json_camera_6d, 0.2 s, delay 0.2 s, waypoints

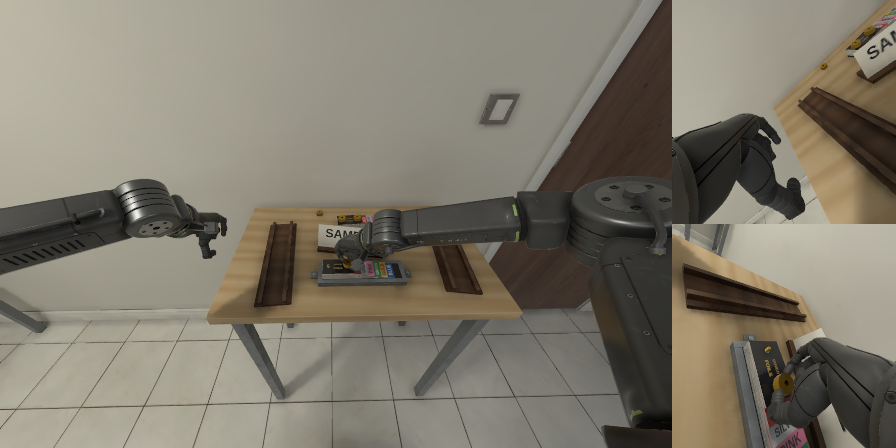R 31 108 596, 0 77 64, -66 -48 58, 11, tips 14 22 91, 15 55 92, 5 37 57, -8 34 50, -18 34 46. L -274 50 527, 0 77 64, 2 64 -77, 33, tips 13 -8 91, 13 -70 93, 6 -37 62, -9 -34 56, -18 -32 49. Base. Camera 507, 0 -77 -64
{"right": {"position": [0.031, 0.108, 0.596], "rotation": [-0.750, 0.423, -0.509, -0.662, -0.479, 0.577], "gripper": 0.011, "thumb": [0.014, 0.022, 0.091], "index": [0.015, 0.055, 0.092], "middle": [0.005, 0.037, 0.057], "ring": [-0.008, 0.034, 0.050], "little": [-0.018, 0.034, 0.046]}, "left": {"position": [-0.274, 0.050, 0.527], "rotation": [1.000, -0.016, 0.015, 0.022, 0.641, -0.767], "gripper": 0.033, "thumb": [0.013, -0.008, 0.091], "index": [0.013, -0.070, 0.093], "middle": [0.006, -0.037, 0.062], "ring": [-0.009, -0.034, 0.056], "little": [-0.018, -0.032, 0.049]}, "base": [0.000, 0.000, 0.000]}

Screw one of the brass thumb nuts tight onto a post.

{"right": {"position": [0.030, 0.110, 0.598], "rotation": [-0.754, 0.420, -0.506, -0.657, -0.478, 0.583], "gripper": 0.008, "thumb": [0.014, 0.023, 0.090], "index": [0.015, 0.050, 0.090], "middle": [0.005, 0.037, 0.057], "ring": [-0.008, 0.036, 0.049], "little": [-0.018, 0.034, 0.046]}, "left": {"position": [-0.275, 0.051, 0.527], "rotation": [1.000, -0.020, 0.012, 0.022, 0.642, -0.767], "gripper": 0.033, "thumb": [0.013, -0.008, 0.091], "index": [0.013, -0.070, 0.093], "middle": [0.006, -0.037, 0.062], "ring": [-0.009, -0.033, 0.056], "little": [-0.017, -0.032, 0.049]}, "base": [0.000, 0.000, 0.000]}
